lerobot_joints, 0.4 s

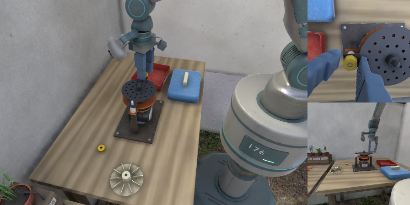R joints 71 25 108 4 47 15, 209 -483 168, 6 1 -100, 100 2 6, 34. Torso joints 163. Base. Camera 711 -124 620, -61 -38 -69, -52 85 0
{"j1.pos": 71.3, "j2.pos": 24.8, "j3.pos": 107.5, "j4.pos": 4.4, "j5.pos": 47.2, "j6.pos": 14.6, "grip.pos": 38, "t1.pos": 162.9, "forward.pos": 0.0, "left.pos": 0.0, "turn_left.pos": 0.0}

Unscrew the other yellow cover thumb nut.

{"j1.pos": 71.4, "j2.pos": 24.9, "j3.pos": 107.4, "j4.pos": 1.5, "j5.pos": 45.1, "j6.pos": 71.6, "grip.pos": 38, "t1.pos": 162.9, "forward.pos": 0.0, "left.pos": -0.1, "turn_left.pos": 0.0}
